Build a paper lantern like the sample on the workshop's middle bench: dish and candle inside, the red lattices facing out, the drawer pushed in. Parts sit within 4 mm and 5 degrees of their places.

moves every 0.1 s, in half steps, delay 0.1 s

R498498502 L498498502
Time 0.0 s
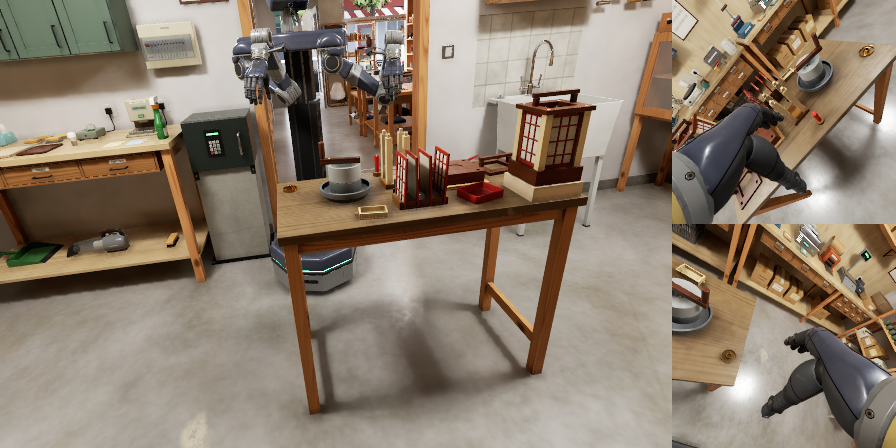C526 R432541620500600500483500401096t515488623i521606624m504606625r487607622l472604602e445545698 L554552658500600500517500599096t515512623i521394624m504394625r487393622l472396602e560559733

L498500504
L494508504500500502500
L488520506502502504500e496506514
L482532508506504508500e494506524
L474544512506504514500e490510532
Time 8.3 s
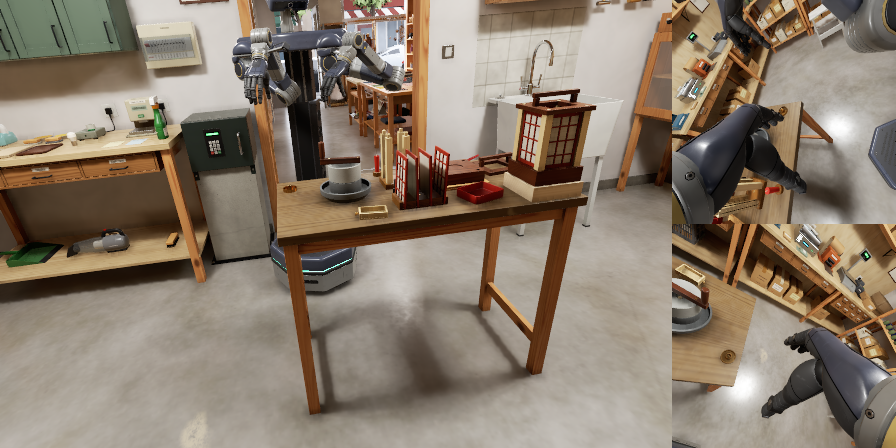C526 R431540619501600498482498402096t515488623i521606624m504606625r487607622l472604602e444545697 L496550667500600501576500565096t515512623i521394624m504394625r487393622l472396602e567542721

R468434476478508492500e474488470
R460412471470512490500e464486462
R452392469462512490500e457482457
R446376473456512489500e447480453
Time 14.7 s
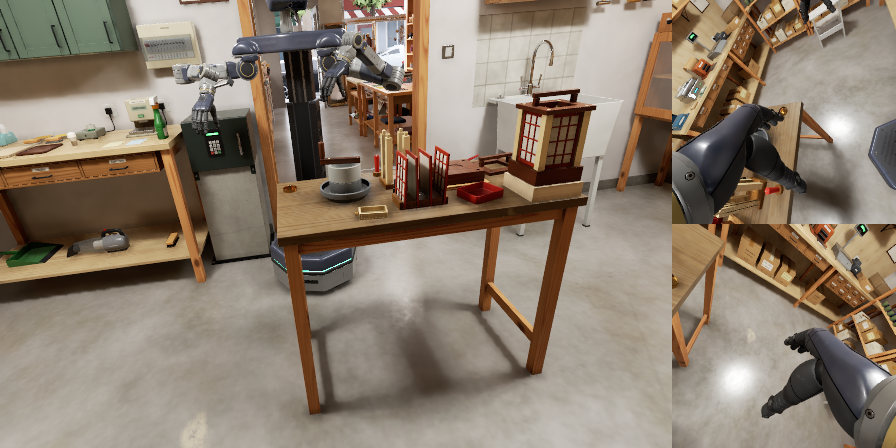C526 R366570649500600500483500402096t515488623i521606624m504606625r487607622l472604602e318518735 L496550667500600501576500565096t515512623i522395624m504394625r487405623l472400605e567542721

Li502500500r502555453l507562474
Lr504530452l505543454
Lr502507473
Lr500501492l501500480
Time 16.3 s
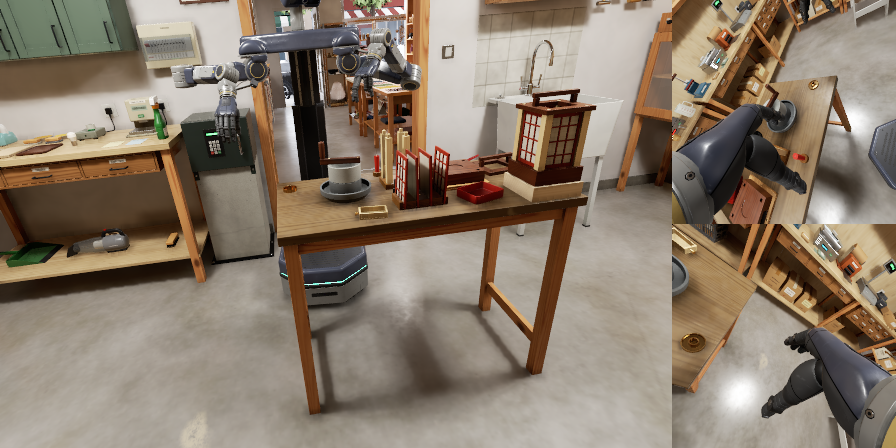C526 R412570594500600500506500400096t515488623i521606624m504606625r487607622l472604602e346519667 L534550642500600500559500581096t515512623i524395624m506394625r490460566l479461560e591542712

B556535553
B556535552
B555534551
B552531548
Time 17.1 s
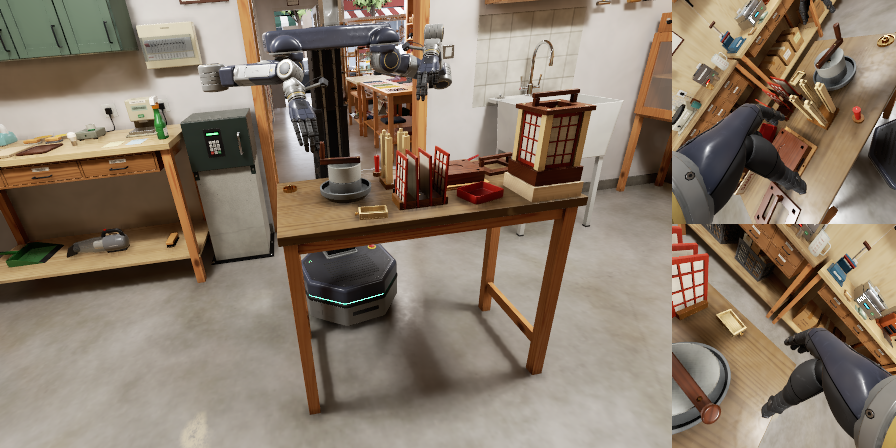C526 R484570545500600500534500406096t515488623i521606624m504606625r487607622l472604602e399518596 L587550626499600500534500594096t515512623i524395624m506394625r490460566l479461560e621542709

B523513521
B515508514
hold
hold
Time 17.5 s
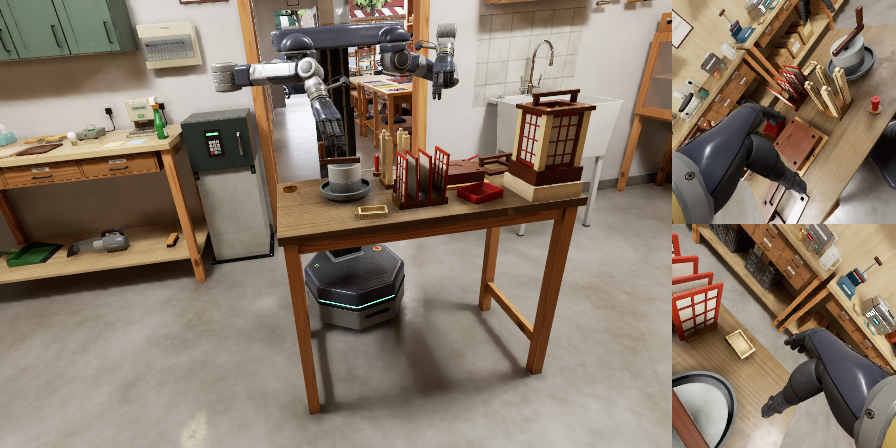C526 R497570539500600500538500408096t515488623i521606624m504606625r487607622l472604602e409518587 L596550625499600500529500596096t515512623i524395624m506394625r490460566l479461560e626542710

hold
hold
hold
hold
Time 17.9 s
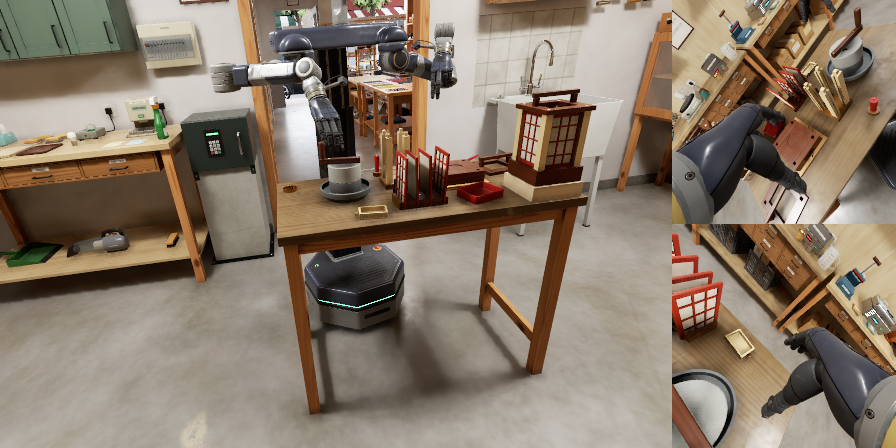C526 R495570540500600500538500408096t515488623i521606624m504606625r487607622l472604602e409518587 L595550625500600500529500596096t515512623i524395624m506394625r490460566l479461560e626542709

hold
hold
hold
hold
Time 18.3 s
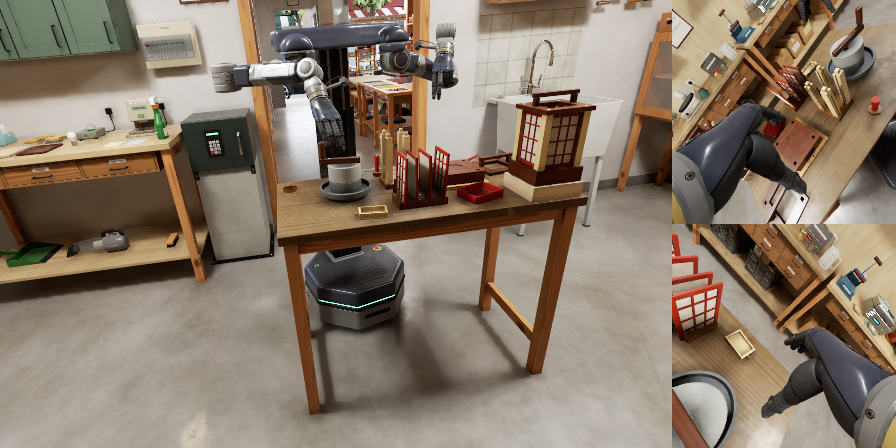C526 R496570540500600500538500408096t515488623i521606624m504606625r487607622l472604602e409518587 L595550625500600500529500596096t515512623i524395624m506394625r490460566l479461560e626542709

R492484512t500502501i500498501m500497500r500498500l500498501 Lt500498501i500504501m500502500
R482468524t500510501i500490501m500489500r500489500l500492504 Lt500490501i500508501m500511500
R472450538t500511501i500489501m500488500r500488500l500492504 Lt500489501m500512500
R463436550t500513500i500488500m500488500r500488500 Lt500493500i500505500m500505500
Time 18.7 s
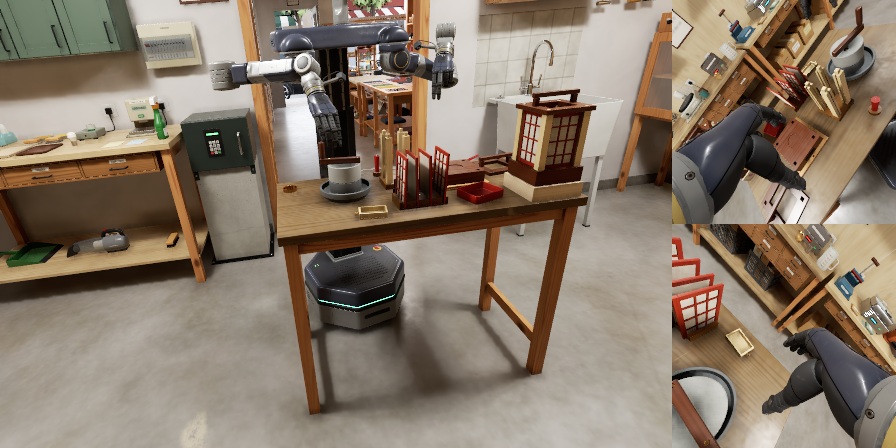C526 R492563544500600500538500408085t515497624i521596626m504597625r488597622l472598606e405516591 L595550625500600500529500596086t515504624i524402625m506403625r490460566l479461560e626542709

R459434553t500512500i500489500m500488500r500488500l501494503e469466554 Lt500499500i500501500m501500500
R461444552t500513500i500488500m500488500r500488500l501488503e469474556 Lt500493501i500505500m500504500r500500499l500500499
R469470542t500514500i500488500m500488500r500488500e477488546 Lt500499500i500502500m500502500r500499500l501500500
R480494528t500504500i500499500m500499500r500495500l500492501 L498500496r500499500
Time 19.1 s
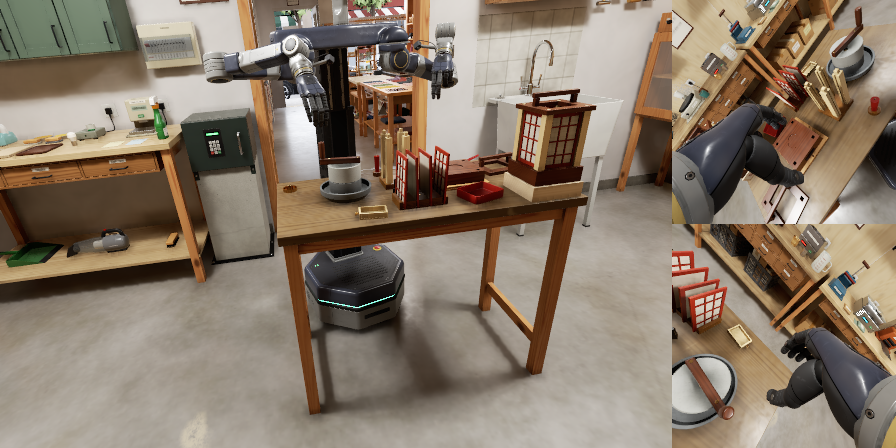C526 R484552555500600500538500408055t515512624i521582626m504582625r488583622l473586609e399511603 L595550625500600500529500596077t515498625i524406625m506406625r490460566l479461559e626542709

Rt501515498i500494499m500497499r500495500l500494500 L482506480500498500500l500500501
R498500504t500502500i500496500m500495500r500496500 L465512458500496498500
Rt500502500m500495500l500496500 L447516433498494496500
Rt500501500m500499500 L431520415498492496500r500501500
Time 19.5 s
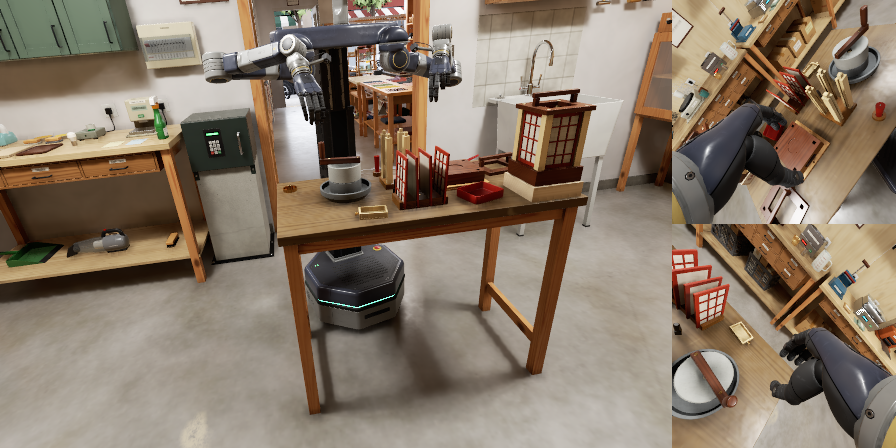C526 R483552556500600500538500408043t515519624i521577625m504577625r488577622l473580609e398511605 L589552616501600500527499596080t515501624i524406625m506406625r490459566l479461560e632538698

Rt501515497i500492499m500498499 L421522405498492496500e538450360
Rt500499500i500499500m500499500 L419524403498492496500
Ri500501500 L421524403498492496500
L421524403496492496500
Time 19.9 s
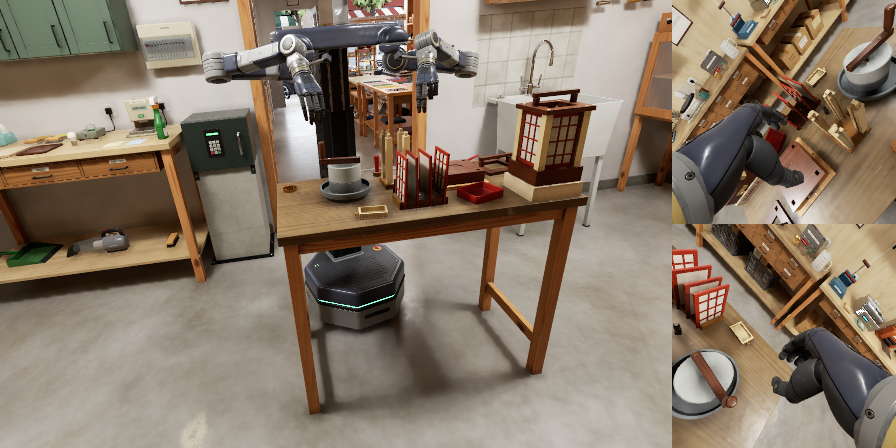C526 R483552556500600500538500408039t516522624i521574625m504577625r488577622l473579609e398511605 L572558594504600501521499598080t515501624i524406625m506405625r490460566l479461560e636528665

L421524403496490496500e458480353
L421524403498490496500e444484363
L423524403498492496500e432492377
L423524403496492496500e423498391
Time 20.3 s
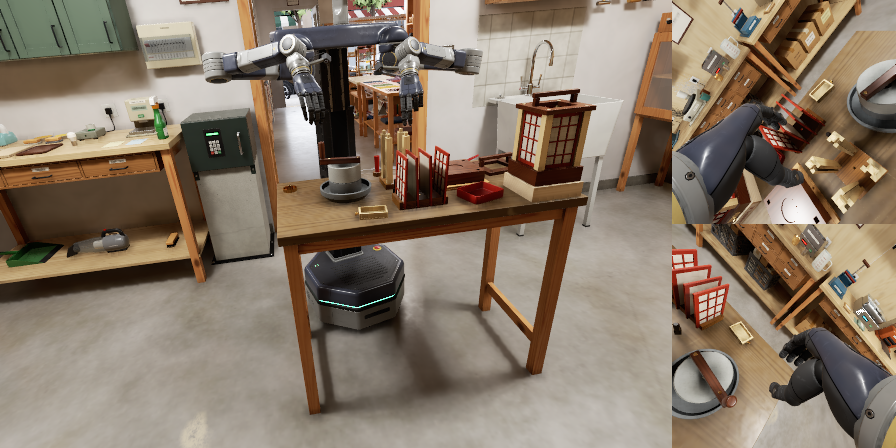C526 R483552556500600500538500408043t515518624i521576625m504577625r488577622l473579609e398511605 L555563572507600500515499599080t515501624i524406625m506405625r490460566l479461560e624525635

L423524403496490498500e417498403
L423524403498490498500e407498411
L425524403498492496500e403500423
L425526405498492496500e397502433
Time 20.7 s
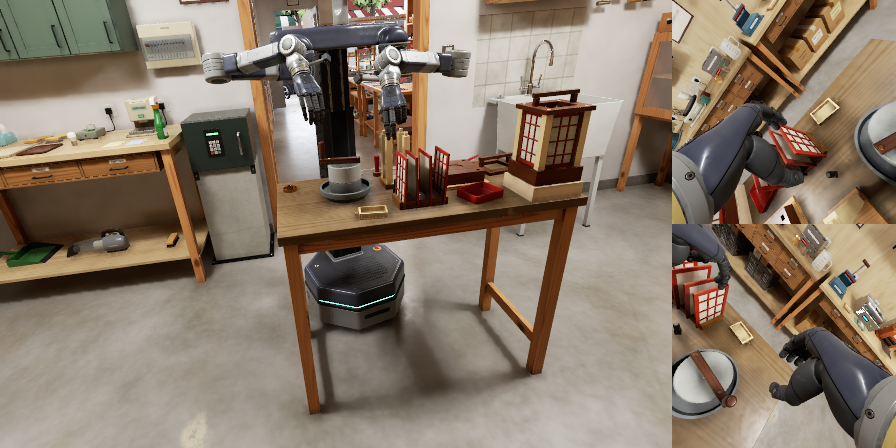C526 R483552556500600500538500408043t515518624i521576625m504577625r488577622l473579609e398511605 L538569550510599500508499600080t515501624i524406625m506405625r490460566l479461560e604524615

L427534407498492496500e395506445
L433544413498492496500
L443560423498492498500
L453576435498494498500
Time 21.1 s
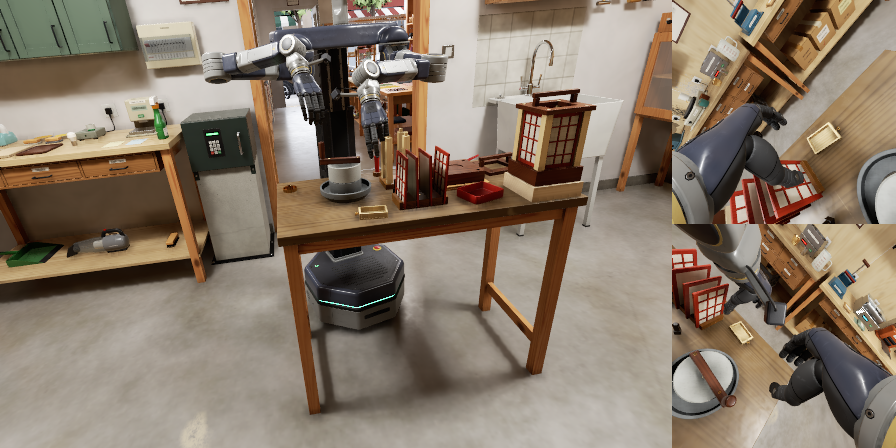C526 R483552556500600500538500408043t515518624i521576625m504577625r488577622l473579609e398511605 L523579531513599500502499600080t515501624i524406625m506405625r490460566l479461560e581527605

L465590452498496498500
L476598466498496498500e430540499
L488602480e446542505
L496598490e458544509
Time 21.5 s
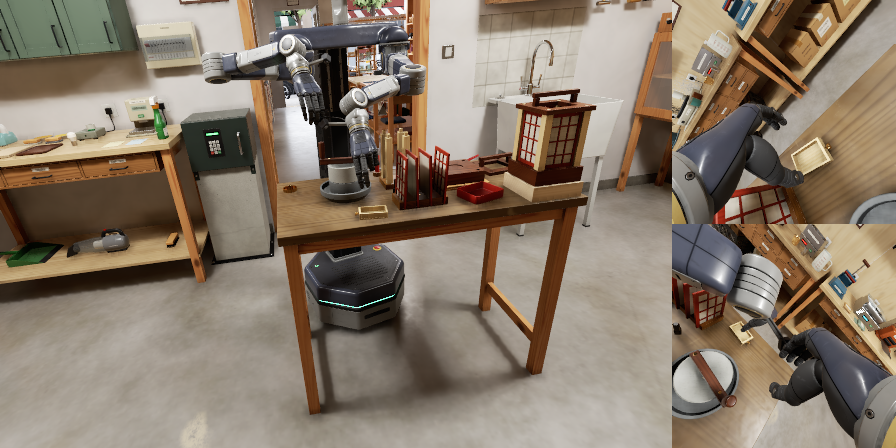C526 R483552556500600500538500408043t515518624i521576625m504577625r488577622l473579609e398511605 L516599522514599500500500600080t515501624i524406625m506405625r490460566l479461560e565536604

L502582498
L504558502
L504528504
hold
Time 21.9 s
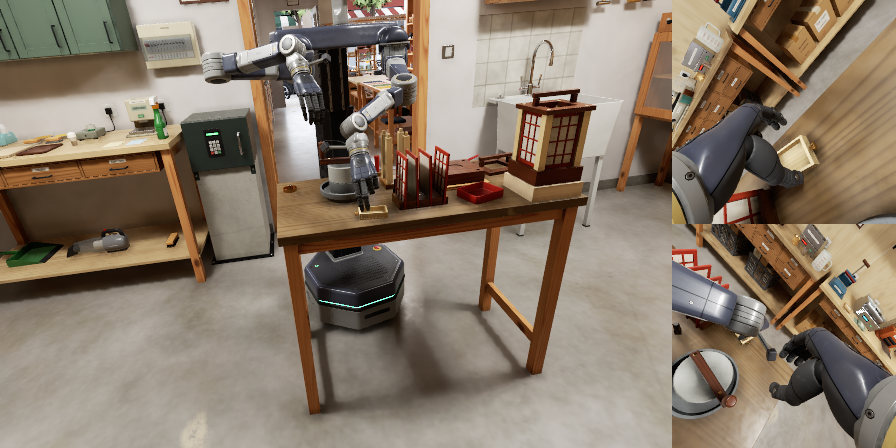C526 R483552556500600500538500408043t515518624i521576625m504577625r488577622l473579609e398511605 L516612522514599500500500600080t515501624i524406625m506405625r490460566l479461560e560542606

L502500504
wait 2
L502498502
hold
R502500504
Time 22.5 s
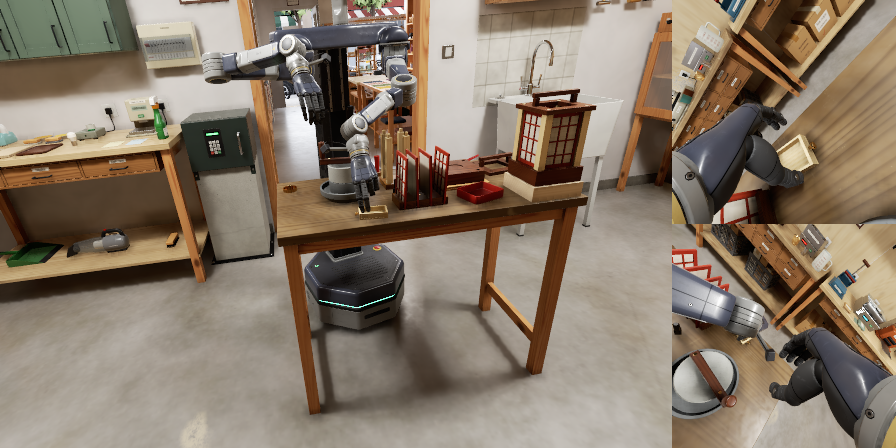C526 R483552556500600500538500408043t515518624i521576625m504577625r488577622l473579609e398511605 L516613522514599500500500600080t515501624i524406625m506405625r490460566l479461560e561542606

hold
hold
hold
L502508508t500494500i500505500m500505500
L504518512
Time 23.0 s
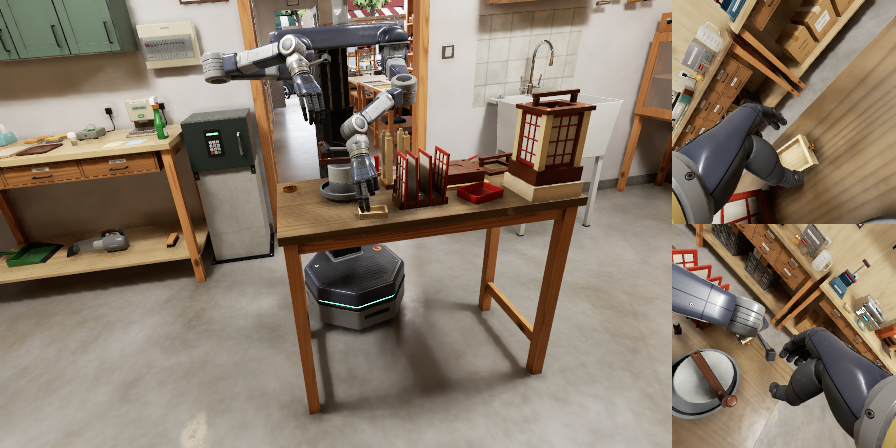C526 R483553556500600500538500408043t515518624i521576625m504577625r488577622l473579609e398511605 L516613522514599500500500600078t515500624i524407625m506406625r490460566l479461560e561542606

L504526510500500502500t500494500i500505500m500505500
L502526506t500494500i500505500m500505500
L500524504t500494500i500505500m500505500
L500522504t500495500i500505500m500505500
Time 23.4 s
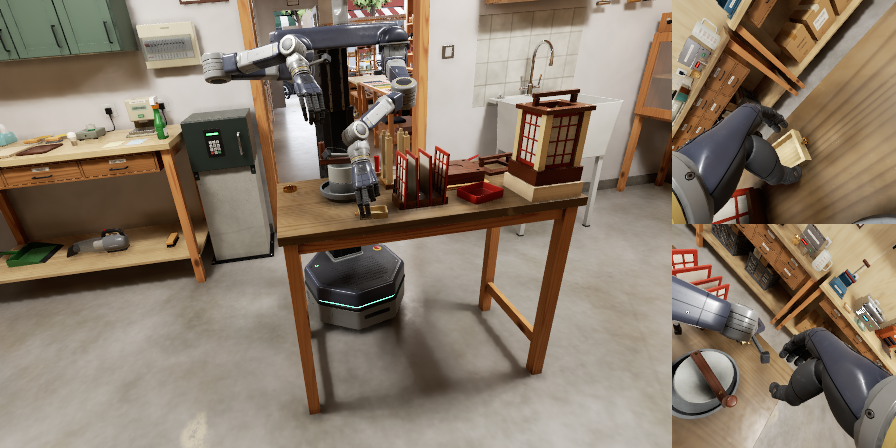C526 R483553556500600500538500408043t515518624i521576625m504577625r488577622l473579609e398511605 L516619523513599500500500600063t515492624i524414625m506413625r490460566l479461560e560545607

L500512502t500495500i500505500m500505500
Lt500495500i500505500m500505500
Li500505500m500505500
L502498504t500501500i500501500m500505500
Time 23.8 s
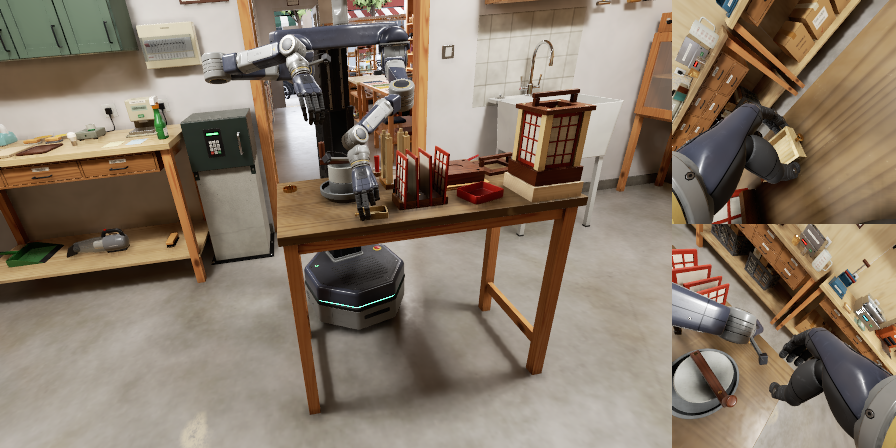C526 R483553556500600500538500408043t515518624i521576625m504577625r488577622l473579609e398511605 L516621523513599500500500600054t515488624i524419625m506419625r490460566l479461560e559546607

Lt500497500i500501500m500501500
Lt500488499i499505500m500504499r500499498l500500498
Lt501479497i499509499m500507498r500500497l501500497
Lt501479497i499510499m500509498r500500497
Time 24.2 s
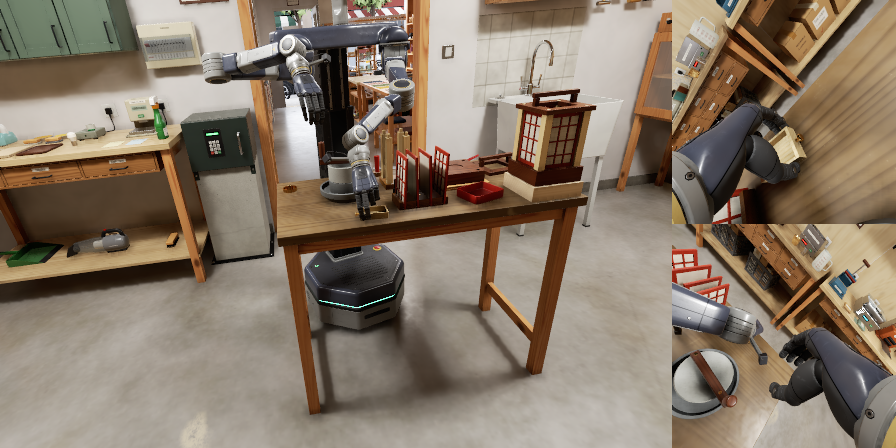C526 R483553556500600500538500408043t515518624i521576625m504577625r488577622l473579609e398511605 L516621523513599500500500600052t515486624i524419626m506420625r490460564l479461558e559546607

Lt501479497i499512499m500511498r500500497l501499497
Lr500500497
Lr500500497l500500498
Lr500500497l500500498
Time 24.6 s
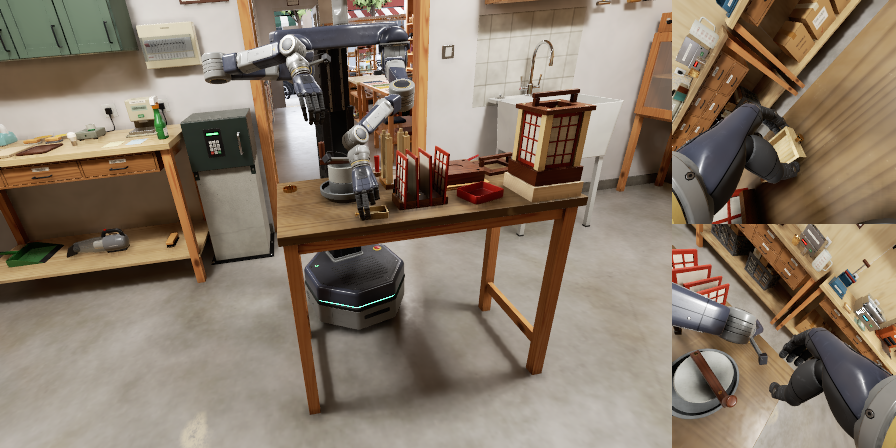C526 R483553556500600500538500408043t515518624i521576625m504577625r488577622l473579609e398511605 L516621523513599500500500600051t515486624i523420626m506421625r490460560l479460555e559546607

hold
Lr500499497l500499498
L504498504
hold
Lr499499499l500499498
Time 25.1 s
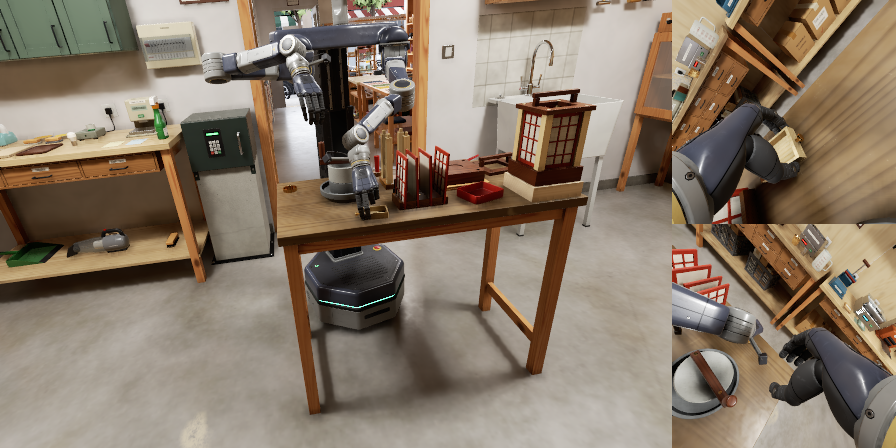C526 R483553556500600500538500408043t515518624i521576625m504577625r488577622l473579609e398511605 L517621523513599500500500600051t515486624i523420626m506421625r490459557l479459553e560546607

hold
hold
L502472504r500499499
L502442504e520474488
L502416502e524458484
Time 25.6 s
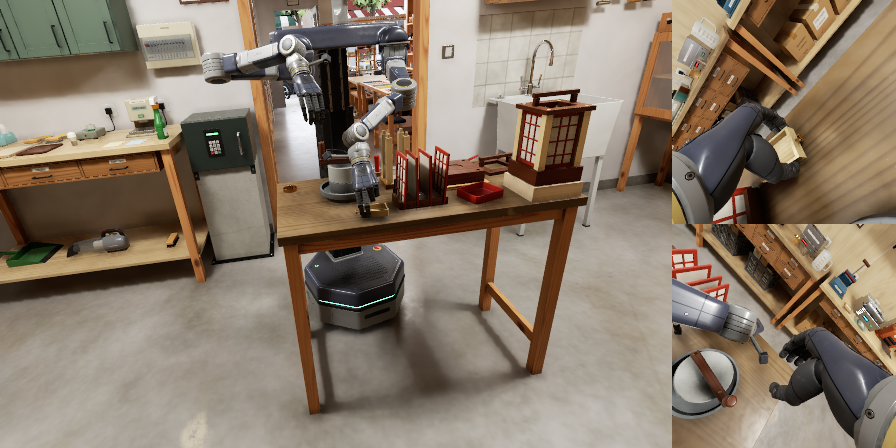C526 R483553556500600500538500408043t515518624i521576625m504577625r488577622l473579609e398511605 L517615523513599500500500600051t515486624i523420626m506421625r490458556l478458551e562544606

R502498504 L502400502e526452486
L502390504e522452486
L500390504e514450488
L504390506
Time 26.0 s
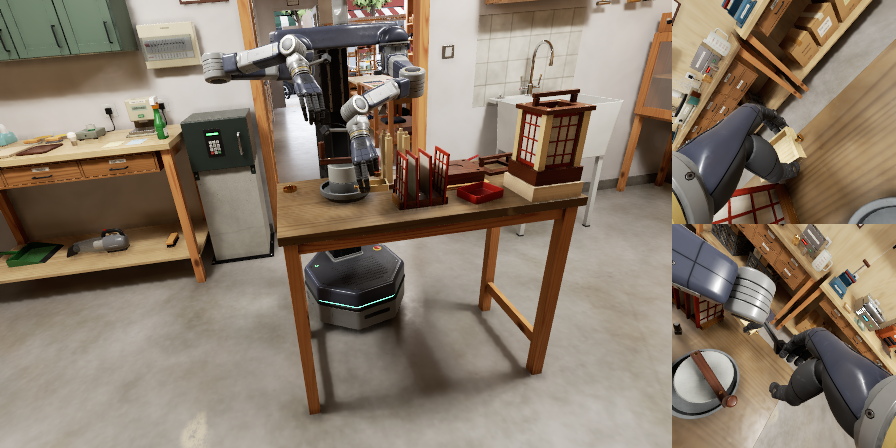C526 R483553556500600500538500408043t515518624i521576625m504577625r488577622l473579609e398511605 L517593523513599500500500600051t515486624i523420626m506421625r490458556l478458551e568533603

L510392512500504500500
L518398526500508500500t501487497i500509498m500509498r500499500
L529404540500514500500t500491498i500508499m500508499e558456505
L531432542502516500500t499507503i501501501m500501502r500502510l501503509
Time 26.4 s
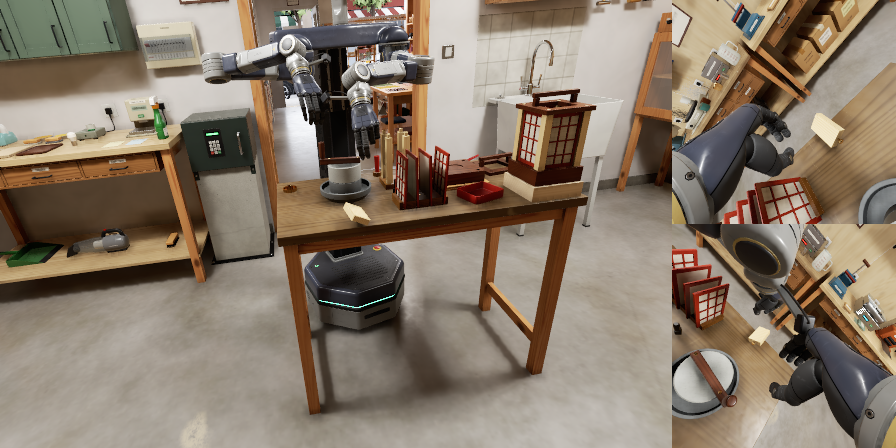C526 R483553556500600500538500408043t515518624i521576625m504577625r488577622l473579609e398511605 L520570528513599499506501600011t516461620i523436624m506436623r490457556l478458551e578523604

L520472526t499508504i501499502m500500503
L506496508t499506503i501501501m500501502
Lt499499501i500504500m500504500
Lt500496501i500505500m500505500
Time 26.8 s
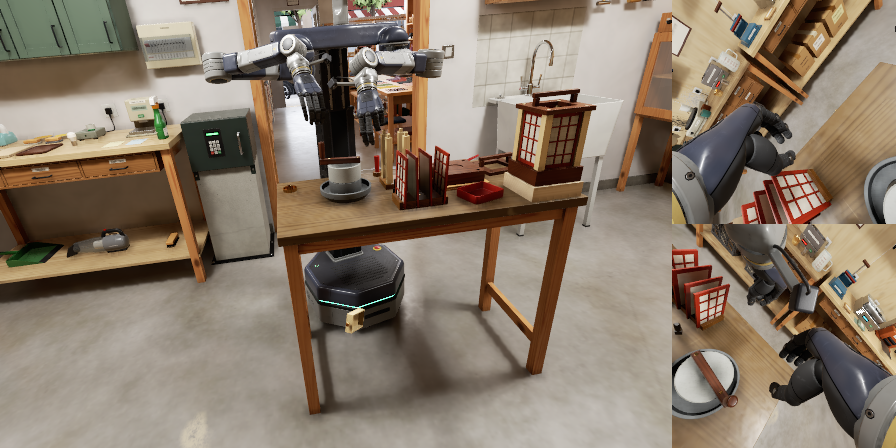C526 R483553556500600500538500408043t515518624i521576625m504577625r488577622l473579609e398511605 L523567531513599499510500600016t515468624i524437625m506437625r490460566l479461560e582521605

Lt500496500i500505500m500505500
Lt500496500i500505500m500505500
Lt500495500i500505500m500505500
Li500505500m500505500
